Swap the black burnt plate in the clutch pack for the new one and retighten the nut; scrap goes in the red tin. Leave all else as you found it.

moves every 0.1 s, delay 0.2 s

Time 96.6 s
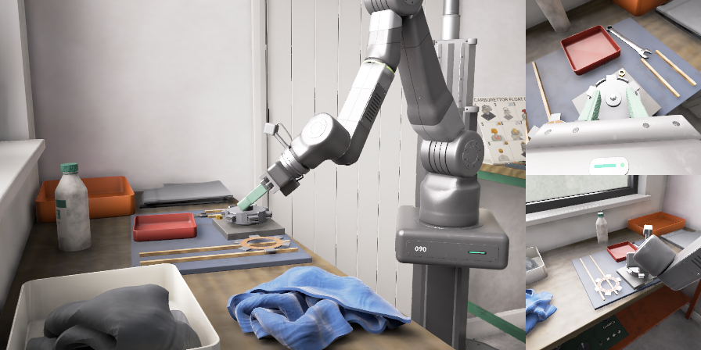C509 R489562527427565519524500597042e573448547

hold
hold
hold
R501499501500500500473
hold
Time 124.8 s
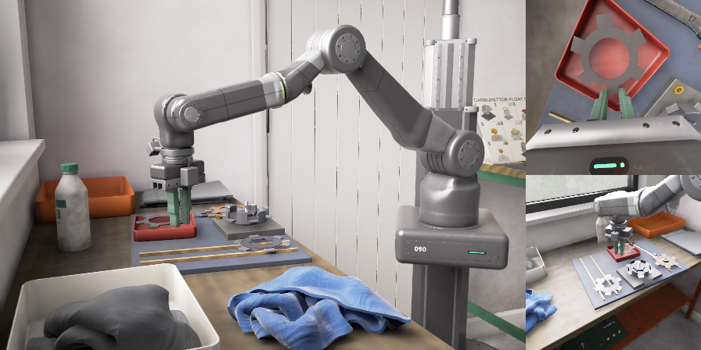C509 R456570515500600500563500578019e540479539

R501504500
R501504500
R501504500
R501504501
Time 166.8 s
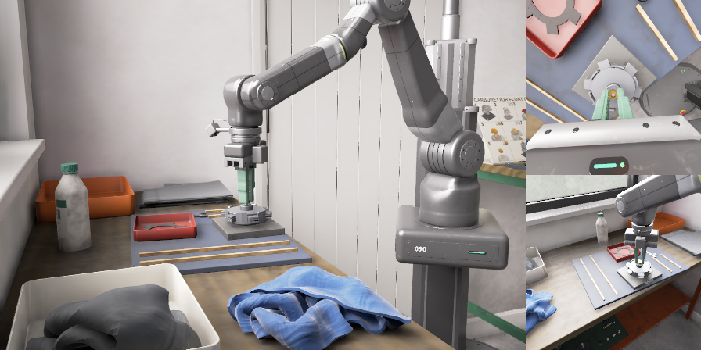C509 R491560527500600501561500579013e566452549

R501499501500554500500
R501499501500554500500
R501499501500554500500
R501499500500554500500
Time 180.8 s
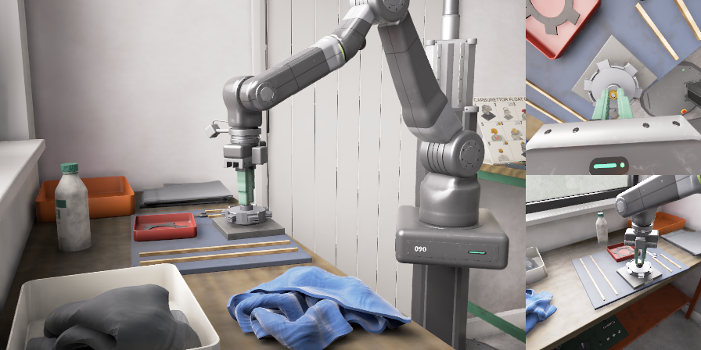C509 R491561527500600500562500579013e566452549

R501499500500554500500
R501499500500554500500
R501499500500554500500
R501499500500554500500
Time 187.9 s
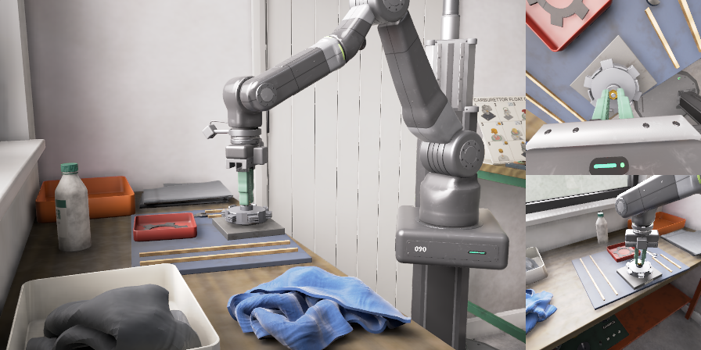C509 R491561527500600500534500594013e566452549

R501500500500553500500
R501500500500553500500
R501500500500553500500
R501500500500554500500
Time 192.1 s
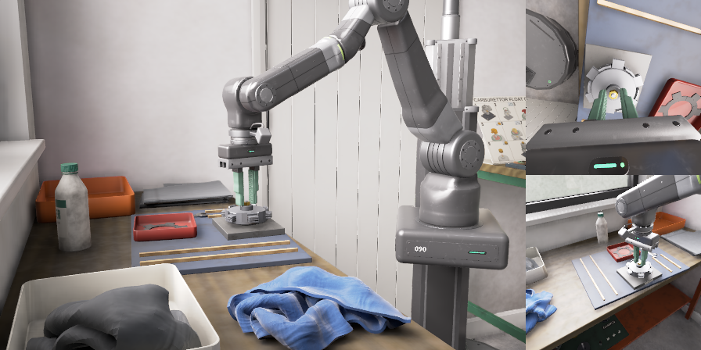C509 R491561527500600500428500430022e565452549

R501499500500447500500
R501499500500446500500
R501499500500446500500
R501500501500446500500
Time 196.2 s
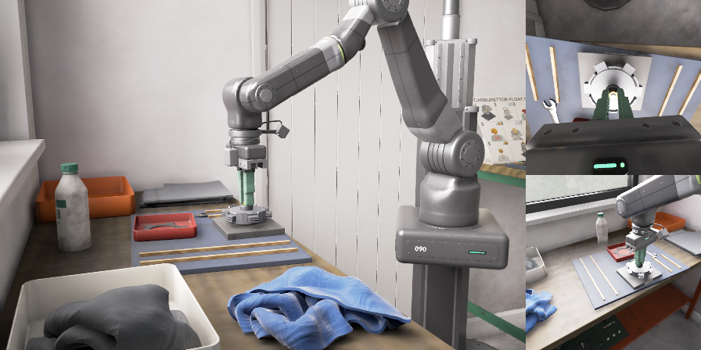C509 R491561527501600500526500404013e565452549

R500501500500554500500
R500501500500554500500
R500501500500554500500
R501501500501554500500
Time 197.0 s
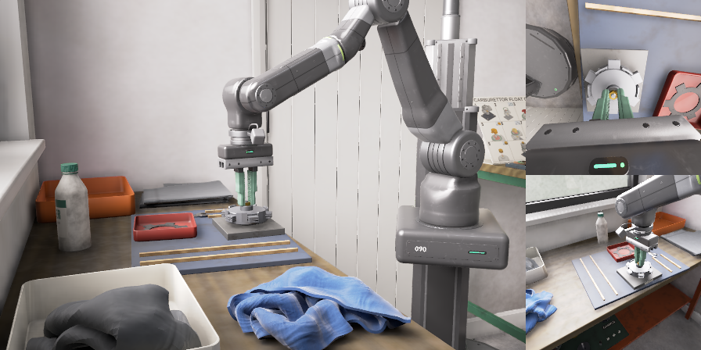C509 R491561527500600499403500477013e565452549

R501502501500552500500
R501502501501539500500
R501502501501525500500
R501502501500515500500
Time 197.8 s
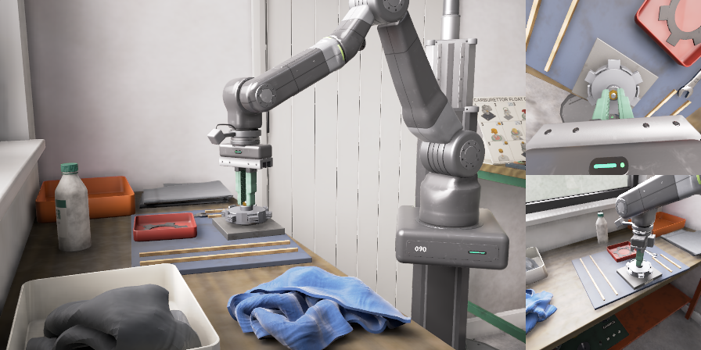C509 R491561527500600499420500560013e565452549

R501502501500506500500
R501502501500506500500
R501502501500506500500
R501502501500507500500
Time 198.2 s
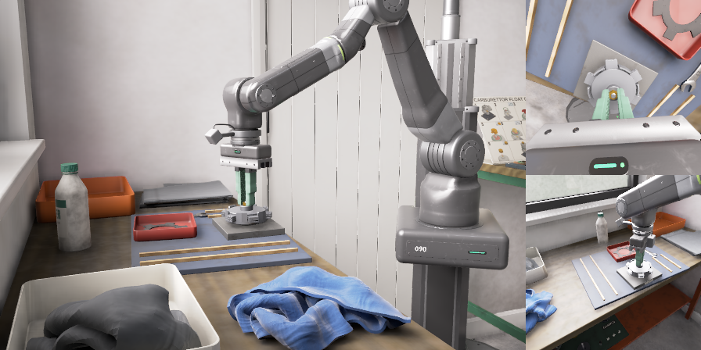C509 R491561527500600499426500567013e565452549

R501502501500507500500
R501502501500506500500
R501502501500506500500
hold
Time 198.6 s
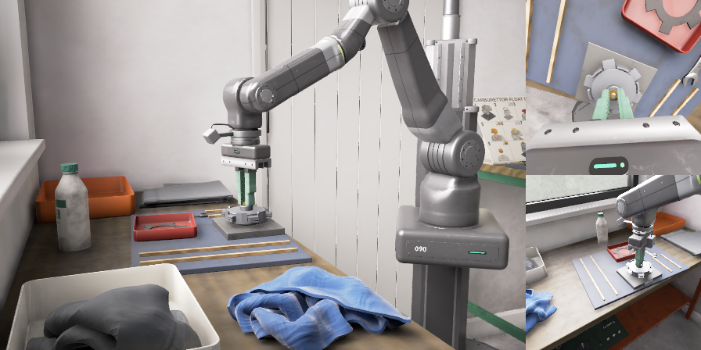C509 R491561527500600499432500573013e565452549

hold
R501501501
R501499501500500500510
R501499501501500500509
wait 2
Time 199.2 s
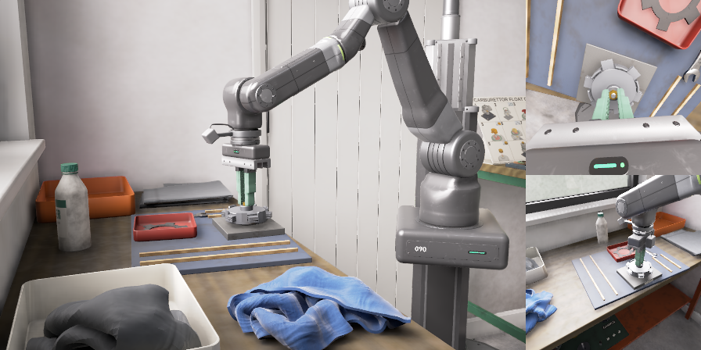C509 R491561527500600499435500576013e565452549

hold
R501499500
R501499500500497500500
R501499500499478500500
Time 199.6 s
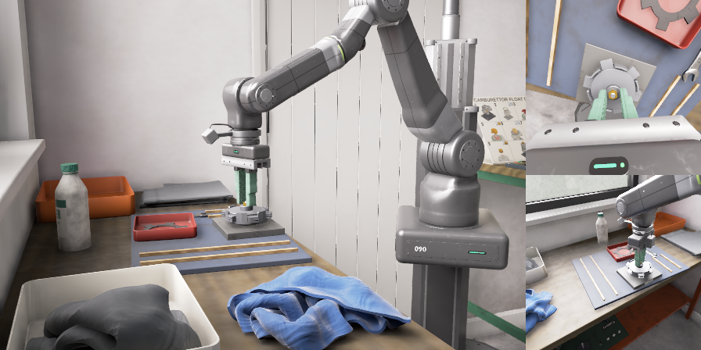C509 R491561527500600500435500576022e565452549

R501499500499459500500
R501499501500450501500
R501499500500448501500
R501499500500447500500
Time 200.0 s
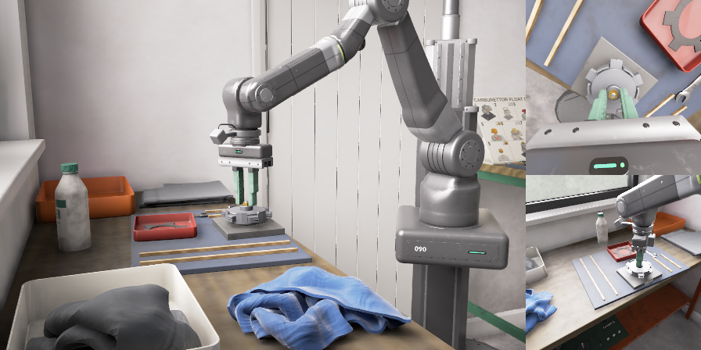C509 R491561527500600500406500535022e566452549

R501500500500447500500
R501500501500448500500
R501499501500448500500
R501499500500447500500
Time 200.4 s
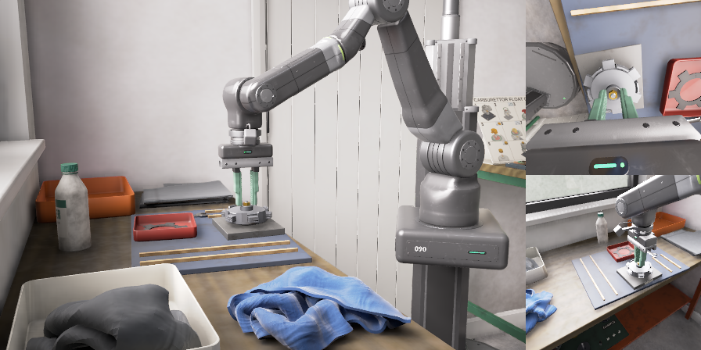C509 R491561527500600500409500458022e565452549

R501499500500447500500
R501499500500448500500
R501499501500448500500
R501500501500448500500
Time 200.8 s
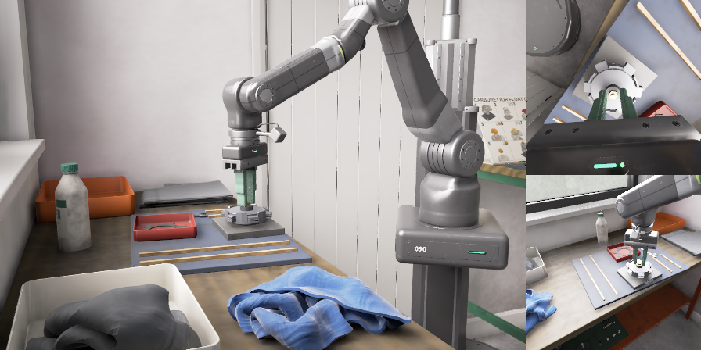C509 R491561527500600500466500406022e565452549

R501500501500448500500
R501499500500447500500
R501499500500451500500
R501499500500469500500
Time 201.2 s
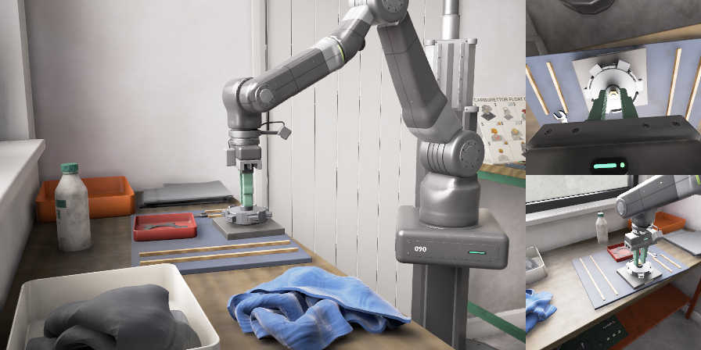C509 R491561527501600500542500409022e565452549

hold
hold
R501499501500500500478
hold
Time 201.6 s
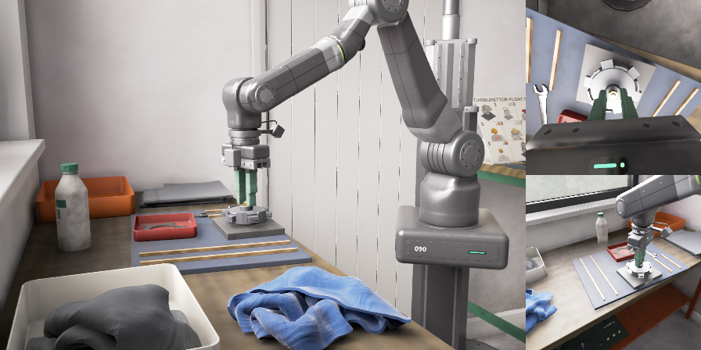C509 R491561527501600500565500424022e565452549

hold
hold
hold
hold
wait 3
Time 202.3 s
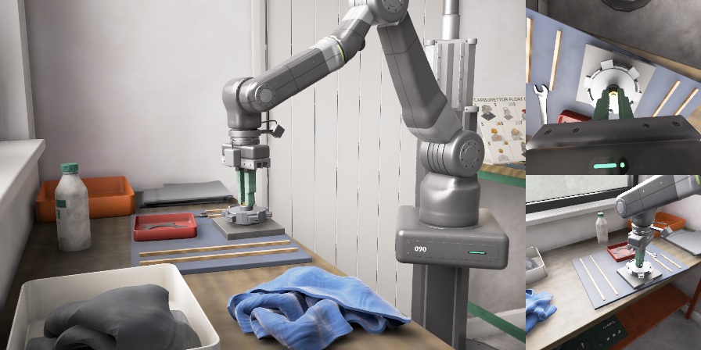C509 R491561527501600500565500424013e565452549

hold
R501500500500509501500
R501500500500518501500
R501500500500523500500
R501501500500522500500
R501501500500517500500
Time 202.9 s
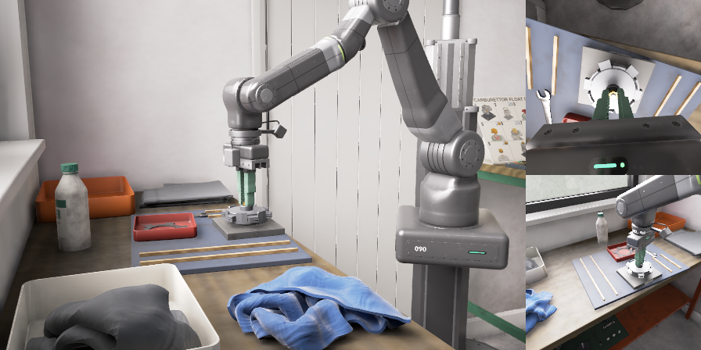C509 R491561527500600500552500415013e565452549

R501501500500511500500
R501501500500508500500
R501501500500508500500
R501501500500508500500
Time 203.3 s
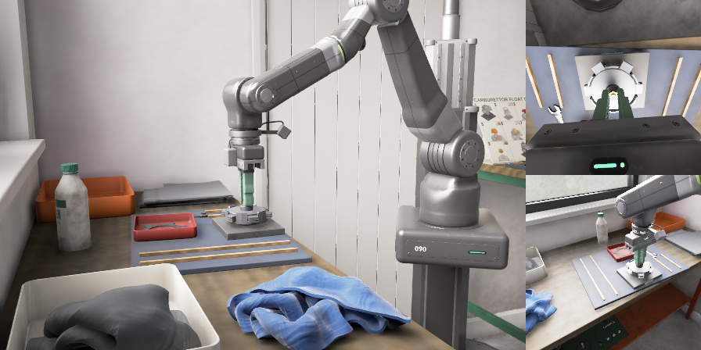C509 R491561527500600500533500405013e565452549

R501502500500508500500
R501502500500508500500
R501502500500508500500
R501502500500508500500
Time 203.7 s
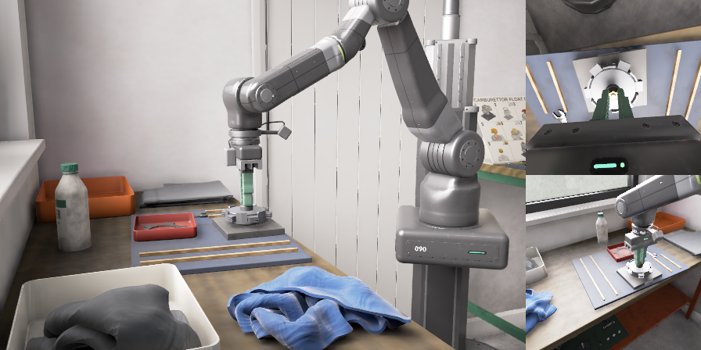C509 R491561527500600500522500402013e565452549

R501502500500508500500
R501502500500508500500
R501502500500508500500
hold
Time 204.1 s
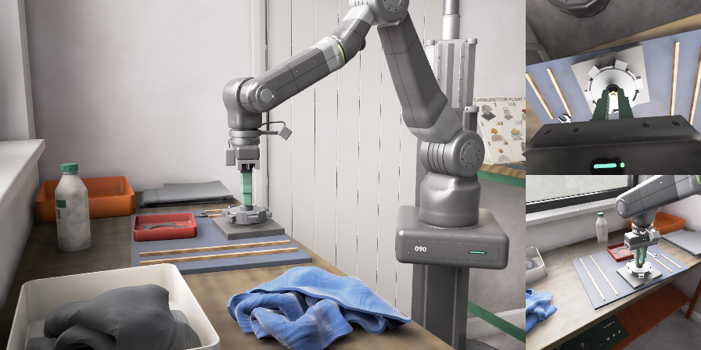C509 R491561527500600500511500401013e565452549

hold
R501502500500508500500
R501502500500514500500
R501502500500516500500
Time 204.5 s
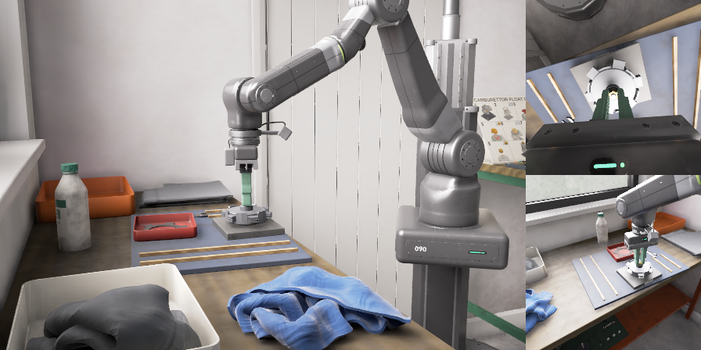C509 R491561527500600500505500400013e565452549

R501502500500517500500
R501502500500517500500
R501502500500517500500
R501502500500517500500
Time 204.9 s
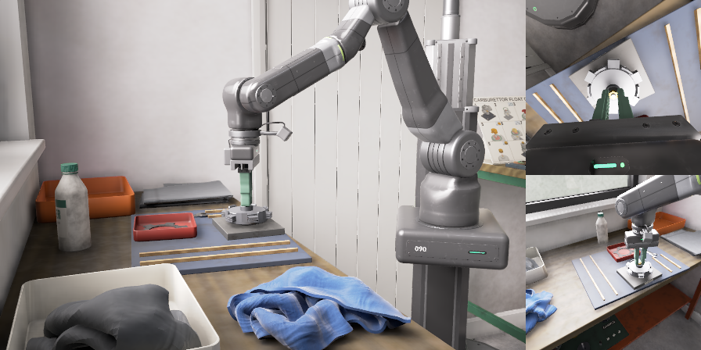C509 R491561527500600500482500402013e565452549

R501502500500515500500
R501502500500510500500
hold
hold
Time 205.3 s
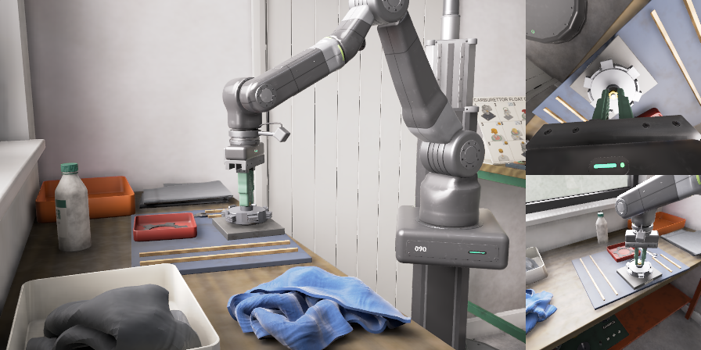C509 R491561527500600500462500408013e565452549

R501502500500508500500
R501502500500514500500
R501502500500516500500
R501502500500517500500
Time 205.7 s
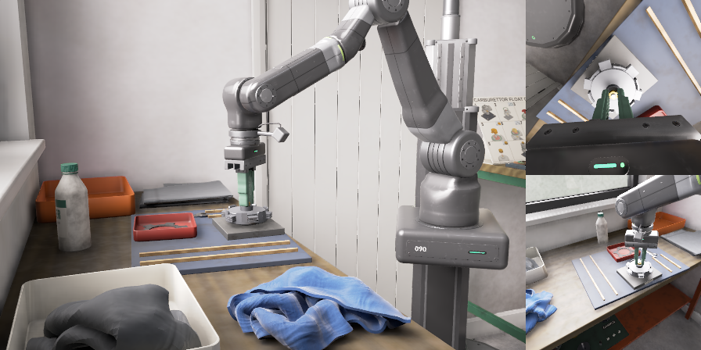C509 R491561527500600500454500411013e565452549

R501502500500518500500
R501502500500518500500
R501502500500517500500
R501502500500516500500
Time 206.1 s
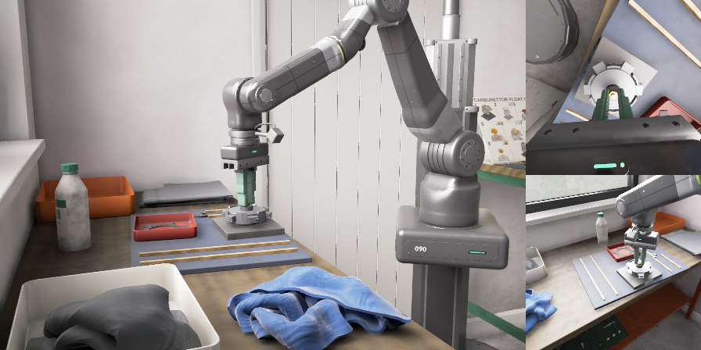C509 R491561527500600500435500424014e565452549

R501502500500511500500
hold
hold
R501500500
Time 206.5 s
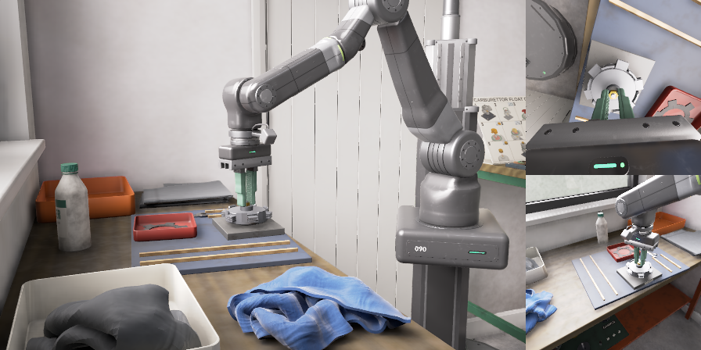C509 R491562527500600500423500436015e565452549

R501499500500501500514
hold
hold
hold
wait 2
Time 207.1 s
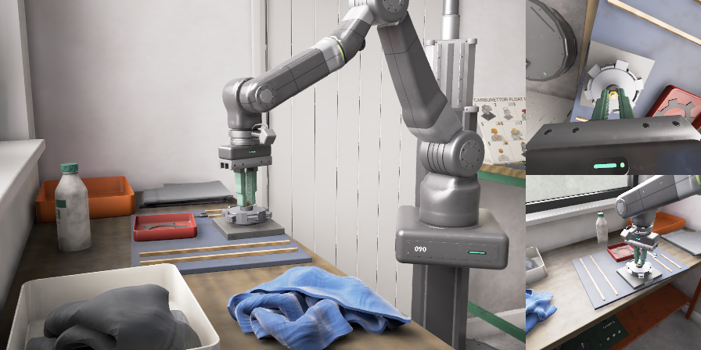C509 R491562527500600500423500437029e565452549

R501498501
R501493501
R501487500499500500500
R501482499495503498500
R501481499491505496531
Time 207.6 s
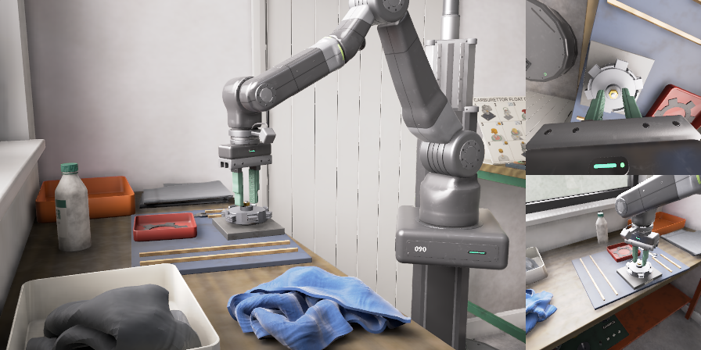C509 R491560527501600500422500437029e566451550

R502482500488507494500
R502483500486508494500
R501483500485508494500
R501483501485508493500
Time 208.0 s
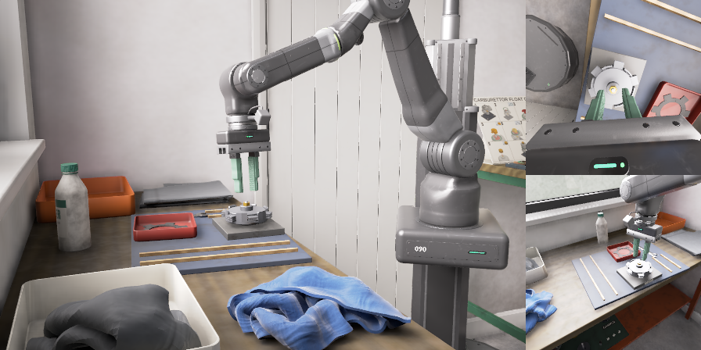C509 R491552527507599486417497444044e567449555

R500484503486508493500
R499484504486508493500
R499484504485508493500
R499485505485508493500
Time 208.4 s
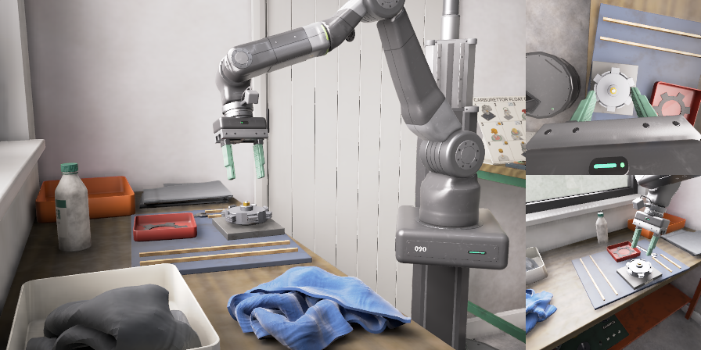C509 R491545527513592464411495455060e566449561

R499485506486508494500
R499486507486508494500
R498486508485508493500
R497486508486508493500
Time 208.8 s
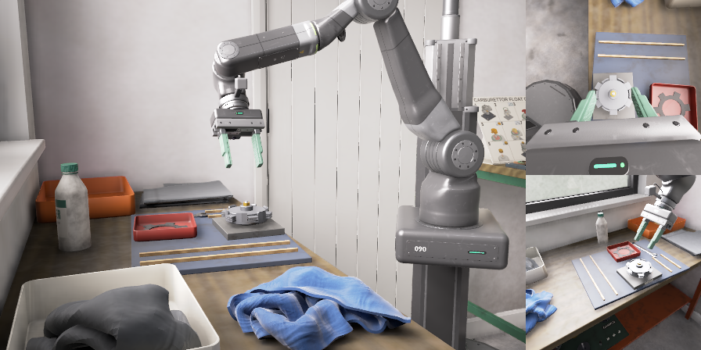C509 R490539529516581443406496467060e564449568

R498487507489506495500
R499489507492504497500
R499493504495502498500
hold
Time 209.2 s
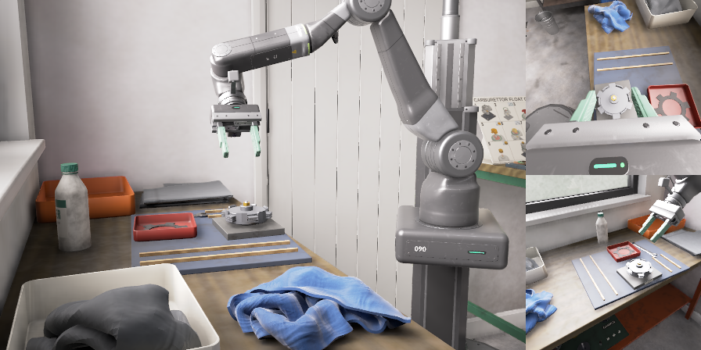C509 R489533533516567428402499478060e562449573

R501500500
hold
hold
hold
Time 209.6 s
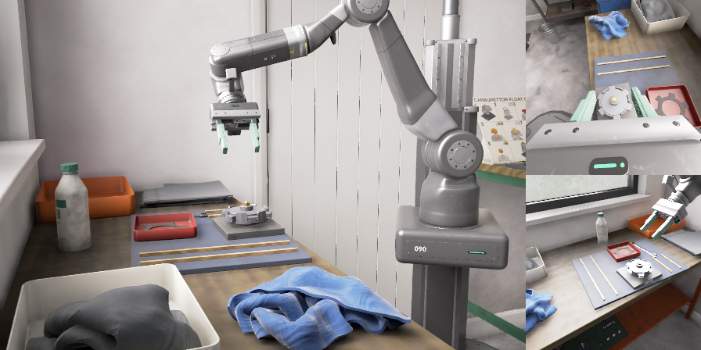C509 R488532534516565425402500479060e562449574

R501499499
R501500499
R501500499
hold
hold
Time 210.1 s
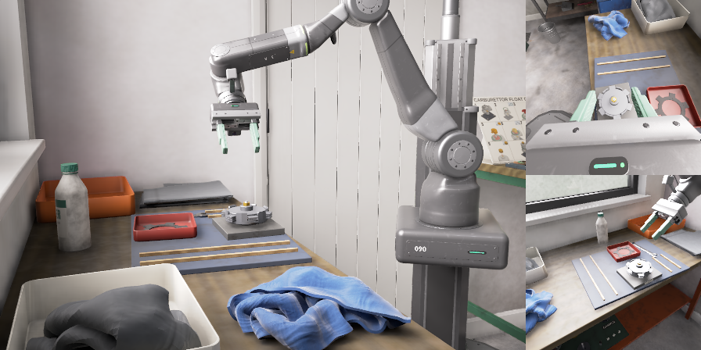C509 R488533533516565426402500479060e562449574

hold
hold
hold
hold
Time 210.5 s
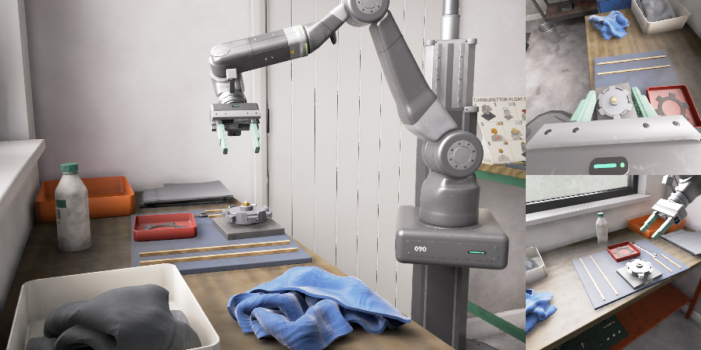C509 R488533533516565426402500479060e562449574

hold
hold
hold
hold
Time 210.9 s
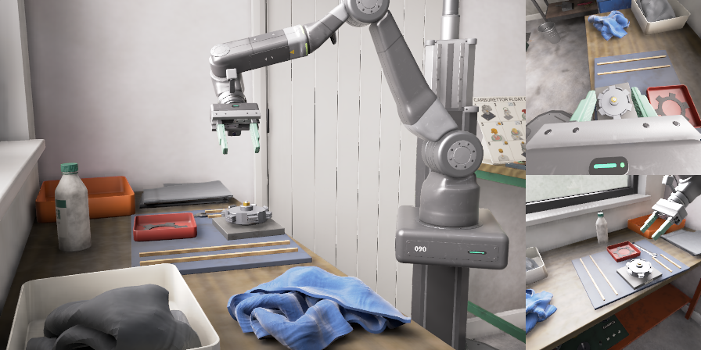C509 R488533533516565426402500479060e562449574

done
